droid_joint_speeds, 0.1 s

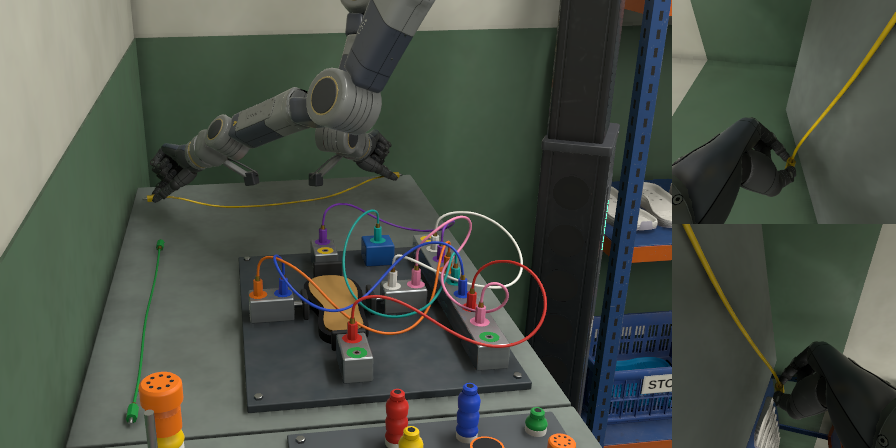R joints -17 57 -132 54 84 -103 124, 283 -148 47, -57 -52 -64, 60 -79 10, 2, tips 14 35 124, 16 59 126, 7 45 63, -10 43 56, -22 41 52. L joints 12 32 -45 39 -16 -6 -12, 678 142 46, 62 37 -69, -59 80 -10, 2, tips 16 -35 124, 16 -59 124, 7 -45 63, -10 -43 57, -22 -41 52. Torso joints 760. Base. Camera -232 1395 593, 35 -86 -38, -92 -38 0

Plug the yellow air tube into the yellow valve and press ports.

[0.00, 0.00, 0.00, 0.00, 0.00, 0.00, 0.00, 1.00, -0.013, 0.002, -0.001, 0.000, 0.000, 0.000, 0.000, 0.000, 0.000, 0.000, 0.000, 0.000, 0.000, 0.000, 0.000, 0.00, 0.00, 0.00, 0.00, 0.00, 0.00, 0.00, 1.00, 0.000, 0.000, 0.000, 0.000, 0.000, 0.000, 0.000, 0.000, 0.000, 0.000, 0.000, 0.000, 0.000, 0.000, 0.000, 0.000, 0.000, 0.000, 0.00]
